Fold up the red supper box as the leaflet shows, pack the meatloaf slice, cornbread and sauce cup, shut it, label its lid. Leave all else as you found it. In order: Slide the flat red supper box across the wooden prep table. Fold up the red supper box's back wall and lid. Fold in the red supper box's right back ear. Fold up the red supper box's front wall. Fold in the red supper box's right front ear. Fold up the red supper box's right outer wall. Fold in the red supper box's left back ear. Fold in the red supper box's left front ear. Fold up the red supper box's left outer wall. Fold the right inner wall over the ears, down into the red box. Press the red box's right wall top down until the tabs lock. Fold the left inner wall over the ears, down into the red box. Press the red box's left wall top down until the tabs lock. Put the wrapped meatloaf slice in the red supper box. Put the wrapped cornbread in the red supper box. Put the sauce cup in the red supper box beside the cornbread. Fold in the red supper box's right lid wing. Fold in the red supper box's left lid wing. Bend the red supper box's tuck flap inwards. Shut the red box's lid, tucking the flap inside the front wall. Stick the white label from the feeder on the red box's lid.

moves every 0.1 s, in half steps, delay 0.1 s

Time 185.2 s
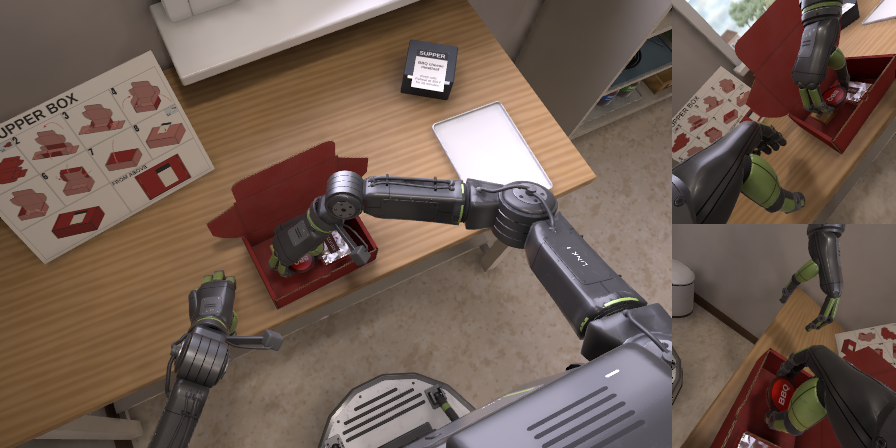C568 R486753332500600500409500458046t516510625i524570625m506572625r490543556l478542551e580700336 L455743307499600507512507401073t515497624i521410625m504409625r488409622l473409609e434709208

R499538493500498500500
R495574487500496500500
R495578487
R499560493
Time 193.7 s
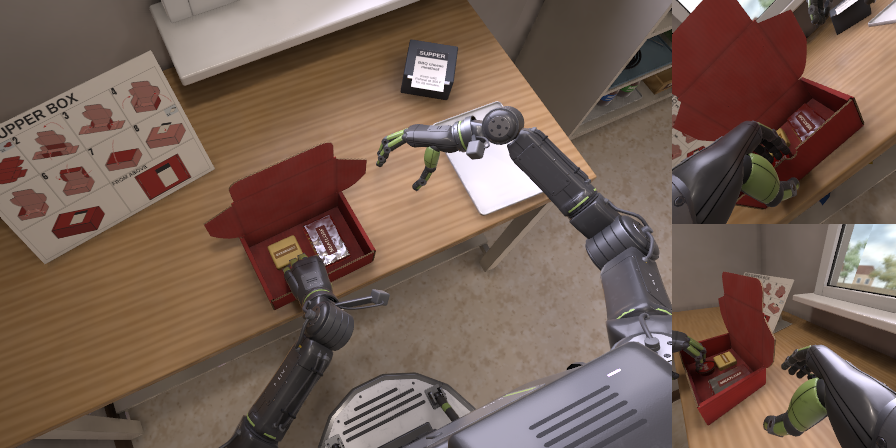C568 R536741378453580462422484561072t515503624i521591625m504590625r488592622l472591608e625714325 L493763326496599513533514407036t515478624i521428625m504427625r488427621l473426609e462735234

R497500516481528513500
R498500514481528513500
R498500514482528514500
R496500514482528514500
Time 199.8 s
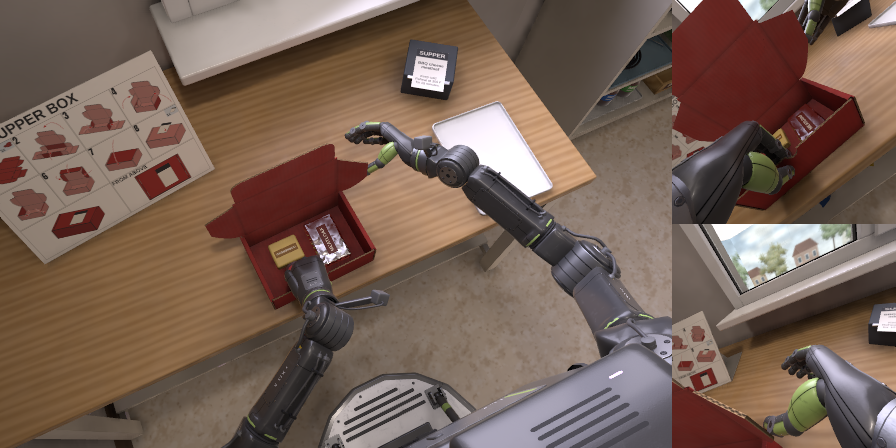C568 R516744388414550495495500600072t515504625i521591625m504590625r488592622l472593608e614728316 L493763327496599514533515407000t516461624i522448626m504450625r488452622l472451609e462736234

R521500474500536500500
R518502475500536500500
R517504473500538500500t501498500e458548419
R515504472498538499500e458538425
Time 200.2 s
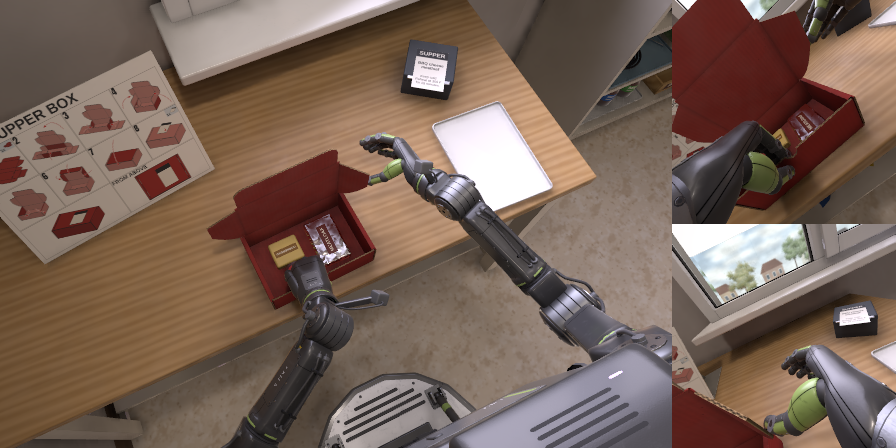C568 R519744383415550517519499598071t515505625i521591625m504590625r488592622l472593608e608740298 L493763327496599514533515407000t516461624i522448626m504450625r488452622l472451609e462736234

R511502472498536499500e456528433
R504502469500536500500t501497499e455522440
R498500466500536500500t501496499e454516448
R489496466498530499500e457510460 Lt501469484i496522489
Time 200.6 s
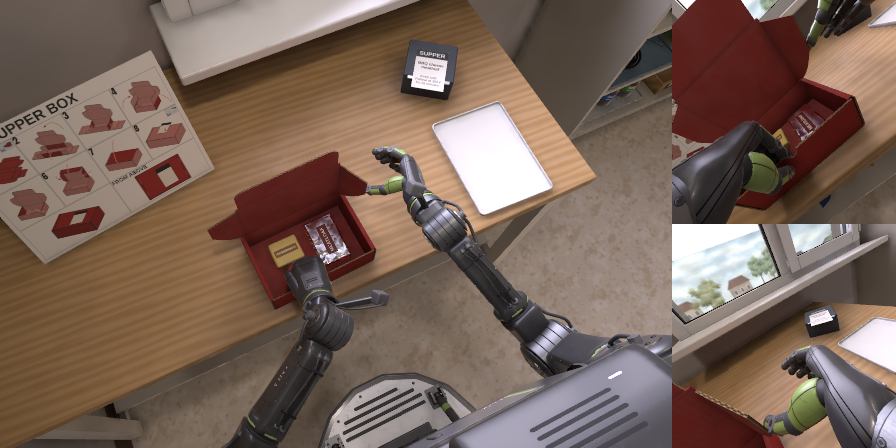C568 R522744378423550539545499589071t515504624i521591625m504590625r488592622l472593608e599745285 L493763327496599514533515407000t516461624i522448626m504450625r488452622l472451609e462736234

R478492472498512499500e485500493
R468490479500490500500t501495500e516492527
R465492490500474500500e539486553
R465494499497466501500e540482561
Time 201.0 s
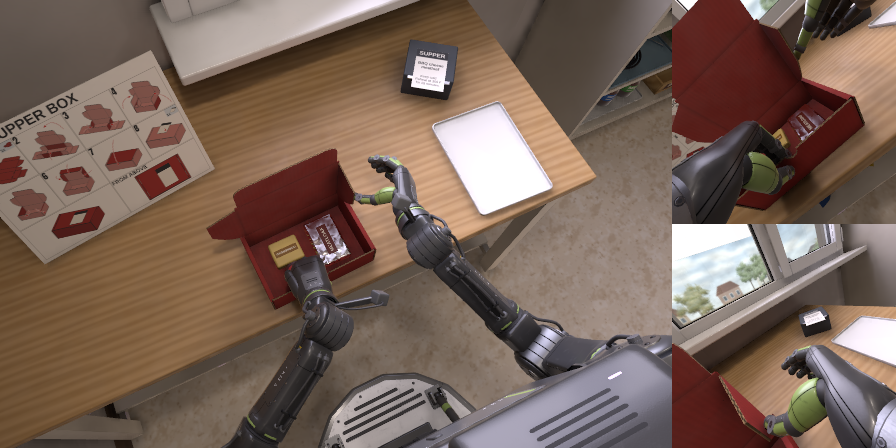C568 R515741373420550534539500592072t515504624i521591625m504590625r488592622l472593608e601744289 L493763327496599514533515407000t516461624i522448626m504450625r488452622l472451609e462736234

R466496502498464499500t501495500e531482552
R466494502500464500500e527478552
R466494502500462500500e527472557
R467494505500464500500t502498500e524466562
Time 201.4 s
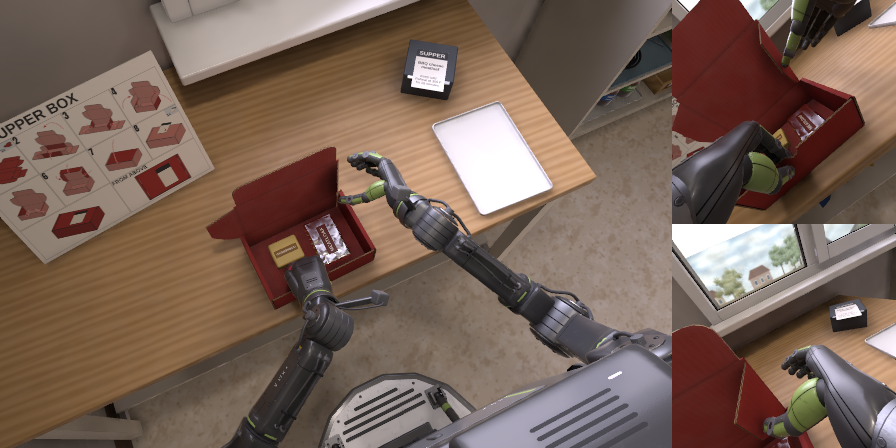C568 R508740372414550513515500599075t514501624i521591625m504590625r488592622l472593608e607739301 L493763327496599514533515407000t516461624i522448626m504450625r488452622l472451609e462736234

R464496505500464500500
R467496505499466502500
R480496504499480502500t502501500
hold
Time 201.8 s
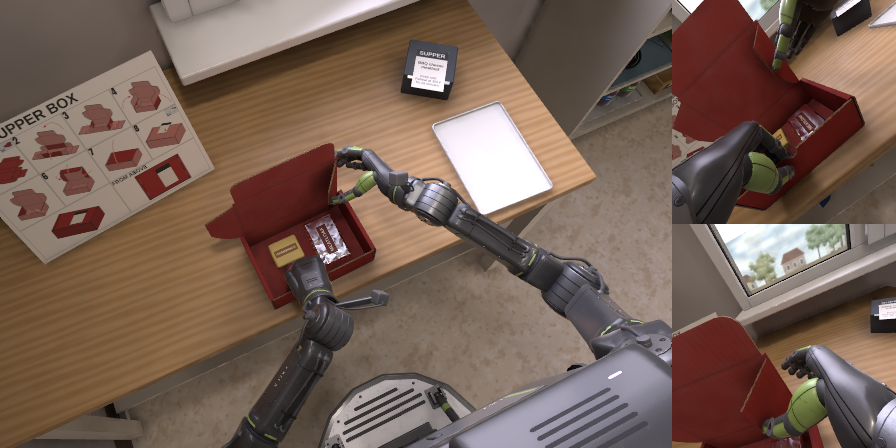C568 R502739373413550493492500600075t514500624i521591625m504590625r488592622l472593608e610731313 L493763327496599514533515407000t516461624i522449626m504450625r488452622l472451609e462736234

Rt502502500
hold
Rt503502500
hold
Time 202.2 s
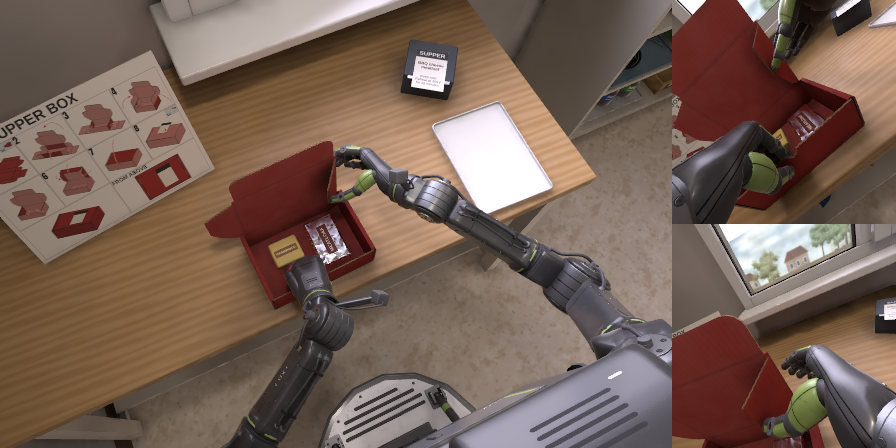C568 R502739373413550494492500600074t515502624i521591625m504590625r488592622l472593608e610731313 L493763327496599514533515407000t516461624i522449626m504450625r488452622l472451609e462736234

R499502502
Rt502501500
R497502501
Rt501502500
hold
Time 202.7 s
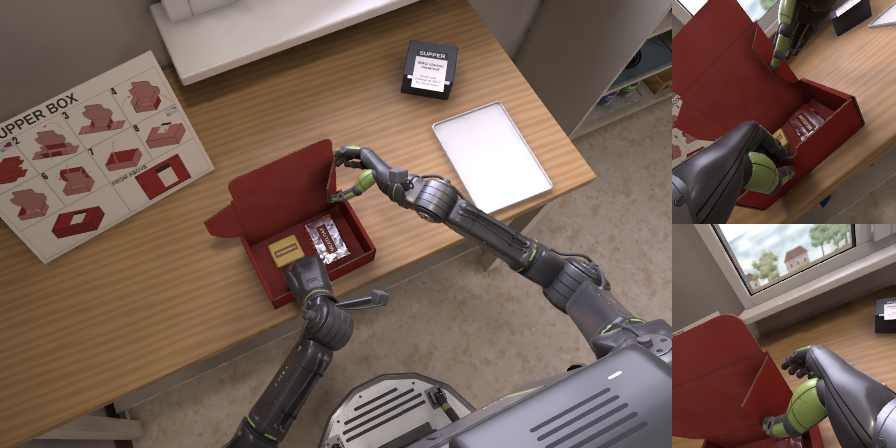C568 R502739373413550494493500600073t516502624i521591625m504590625r488592622l472593608e610731313 L493763327496599514533515407000t516461624i522449626m504450625r488452622l472451609e462736234

Rt500502500
Rt499507500i500495500m500495500r500496500l500493501
R498502499500498500500 Lt501469484i497523488m501506497r501506496
Rt499507500i500495500m500495500r500496500l500493501
